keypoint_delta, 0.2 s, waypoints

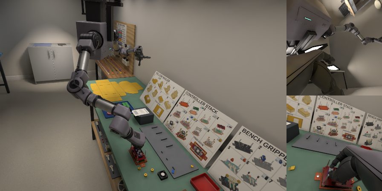R 12 664 721, -5 96 28, 99 2 12, 1, tips 17 35 125, 21 56 127, 5 45 63, -12 43 56, -28 40 51. L 32 311 1387, 64 -18 -75, 74 39 54, 96, tips 15 12 123, 26 -105 124, 5 -106 125, -16 -106 122, -40 -102 103. Base. Camera 727, 3 44 90, 100 -7 0

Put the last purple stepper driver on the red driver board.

R495502492515499512506497511t502512496i499488496m500500500r500499501l500500500 L500500500t500500500i500500500m500500500
